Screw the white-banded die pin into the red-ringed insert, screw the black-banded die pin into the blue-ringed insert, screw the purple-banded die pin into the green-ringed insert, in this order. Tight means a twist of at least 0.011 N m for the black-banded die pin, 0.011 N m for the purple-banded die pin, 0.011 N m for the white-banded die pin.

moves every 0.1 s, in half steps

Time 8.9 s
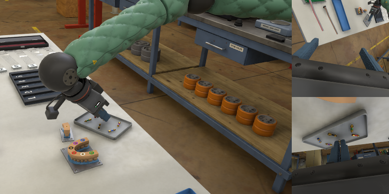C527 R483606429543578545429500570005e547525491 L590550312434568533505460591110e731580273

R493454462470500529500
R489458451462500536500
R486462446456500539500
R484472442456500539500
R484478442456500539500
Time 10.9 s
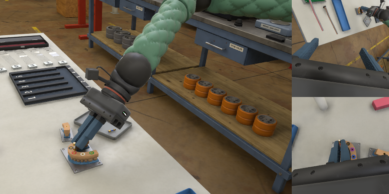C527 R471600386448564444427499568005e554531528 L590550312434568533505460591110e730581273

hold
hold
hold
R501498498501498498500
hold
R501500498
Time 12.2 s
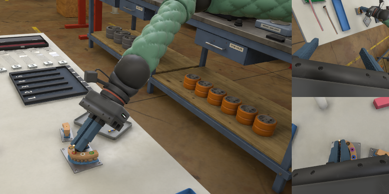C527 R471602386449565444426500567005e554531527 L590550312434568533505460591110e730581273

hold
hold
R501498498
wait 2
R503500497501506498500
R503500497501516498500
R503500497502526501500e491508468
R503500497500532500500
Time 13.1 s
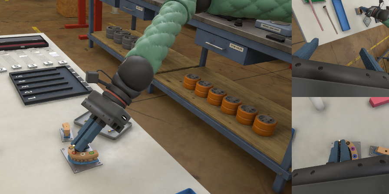C527 R471602386445566448431500573005e553532525 L590550312434568533505460591110e730581273

R503498497500534500500
R504498495500536500500
R504498495500536500500
R503498497500536500500e486508446
R503498497500536500500
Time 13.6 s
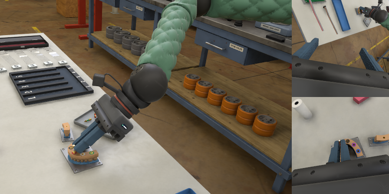C527 R471602386430565471460499592005e551534518 L590550312434568533505460591110e730581273

R503498497500536500500
R504498495498536499500
R504498495498536499500
R504498495500536500500
R503498497500536500500e489508430
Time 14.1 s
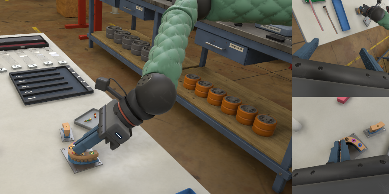C527 R471602385425566492488499599005e549535507 L590550312434568533505460591110e730581273

R504498495500536500500
R503498497500536500500
R504498495500536500500
R504498495498538499500
R504498495497536500500
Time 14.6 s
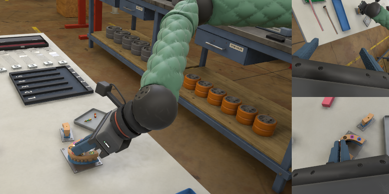C527 R471602385427566519525499597005e547536493 L590550312434568533505460591110e730581273

R504498495499534502500
R503498497500528500500
R503498497500522500500
hold
hold
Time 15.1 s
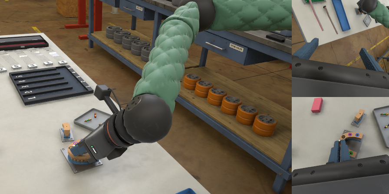C527 R471602385433565535546499589005e547538484 L590550312434568533505460591110e730581273

hold
R504496498e500500479
R504494498 L503498500
hold
hold
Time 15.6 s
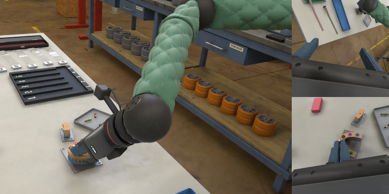C527 R471602385433565535546499589005e547537484 L590550312434568533505460591110e730581273

hold
R503494497500500500510
R503494497500500500508
hold
hold
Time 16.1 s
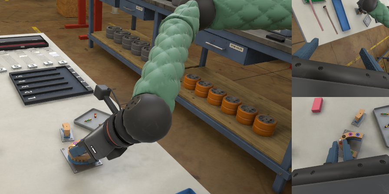C527 R471602384433565535546499589013e547537483 L590550312434568533505460591110e730581273

R503494500498498499500
R503494503495490493500
R503494503493478486500
R502494504491464477500 L504496501
R502494501489452467500
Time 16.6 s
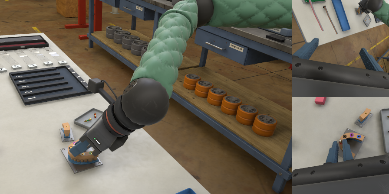C527 R471601385437575520529499596013e547536491 L590550312434568533505460591110e730581273

R500494503493442462500
R500494503494432461500
R500496500500426460500e504492530
R500496500504424464500
R501494498509420468500e496494483
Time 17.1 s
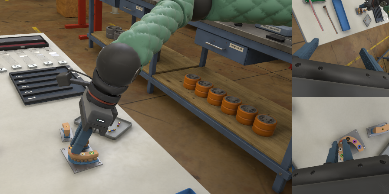C527 R471602385464593489467499594013e548534504 L591550312434568533505460591110e730581273

R500494500513416469500
R501494498515414473500 L503496500
R503498500520410477500
R502498501521408484500
R503496500523404488500
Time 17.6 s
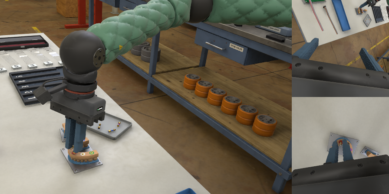C527 R470602385494599489410499543013e547534496 L590550312434568533505460591110e730581273

R504496498523398491500
R504496498520392496500e499502428
R503496500511390502500
R502496501505388504500
R503498503502386501500 L503498503
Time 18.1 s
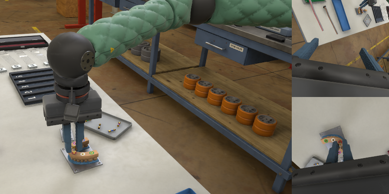C527 R470602385500600500414500449013e547533487 L591550312434568533505460591110e730581273

R502496501500386500500
R503496500500386500500e499502470
R503496500500384500500
R503494500500384500500
R504498501500386500500
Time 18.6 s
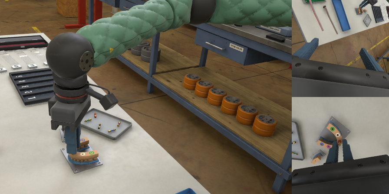C527 R470602385500600500498500400013e547533487 L590550312434568533505460591110e731581273

R503496500499384502497 L503496500
R503494500499396502500
R503494500500412500500
R503494500500442500497
R503496500500476500497
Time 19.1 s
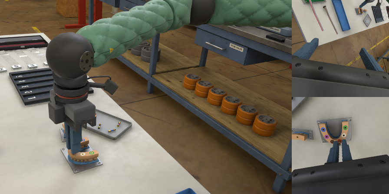C527 R470602385500600500566499425005e547534487 L590550312434568533505460591110e730581273

hold
hold
R504496498502500501497
hold
hold
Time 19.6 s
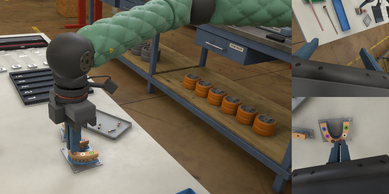C527 R470602385500600501566501425004e547533487 L590550312434568533505460591110e731581273

R504496498498502499506
hold
hold
R504496498499546502500
R506496500500592500500
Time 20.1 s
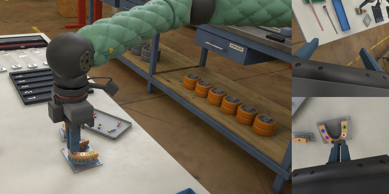C527 R470602385500600500557500418005e547534487 L590550312434568533505460591110e731581273

R506496500500616500500e501504477
R506498500500620500500
R506498500500618500500
R506498500500620500500
R504498498500620500500
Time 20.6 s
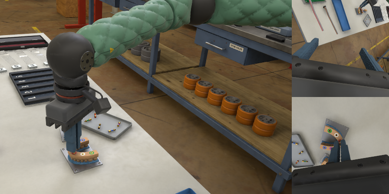C527 R470602385500600500460500408005e547533487 L590550312434568533505460591110e731580273

R504498498500620500500e501504474
R505498497498620499500
R504498498499618502500
R504498498499622502500
R503498497500620500500
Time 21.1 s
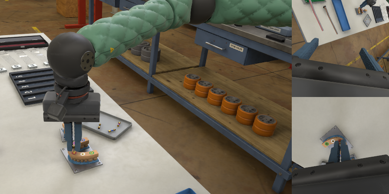C527 R470602385500600500401500489005e547533487 L590550312434568533505460591110e730581273

R503498497500620500500
R503498497500618500500
R503496497499622502500e498500475
R501496498499618502500
R501496498502620501500
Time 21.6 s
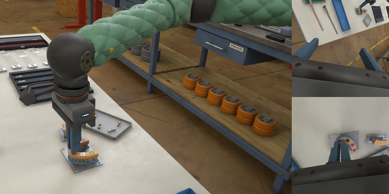C527 R470602385500600500449500586005e547532487 L590550312434568533505460591110e730581273

R501496498500620500500
R503496497500620500500
R503496500499620502500
R503496500502620501500
R503496500500620500500
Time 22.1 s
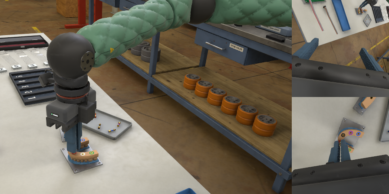C527 R470602385500600500549500587005e547532487 L590550312434568533505460591110e730581273

R501496498500618500500
R501496498500606500510e499502470
R503496500500526500508
R503496500499440502500
R503496500499392502500
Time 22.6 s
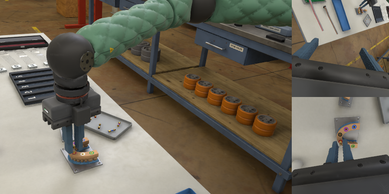C527 R470602385500600500568500574013e547532487 L590550312434568533505460591110e730581273

R503496500500384500500
R503496500500382500500
R503496500499382502500
R504496501499384502500
R504496501500382500500e499502473
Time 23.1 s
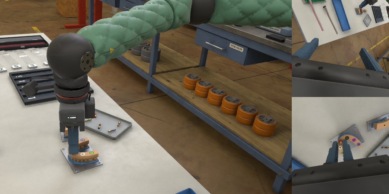C527 R470602385500600500481500598013e547533487 L590550312434568533505460591110e730581273

R503494500500380500500
R501494498500382500500
R503494500499382502500
R504496501499384502500
R503496503500380500500
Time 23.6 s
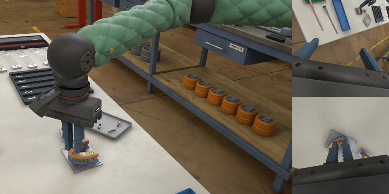C527 R470602385500600500402500522013e547533487 L590550312434568533505460591110e730581273

R503496500500384500500
R503496500500382500500
R503496500500384500500e501508474
R502496501500382500500
R503494500500382500500
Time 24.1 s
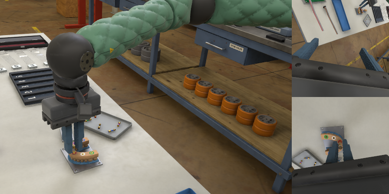C527 R470602385500600500432500427013e547533487 L590550312434568533505460591110e730581273

R504496501500382500500
R503496500500382500500e501508474
R502496501500382500500
R503494500500382500497
R504496501500384500500
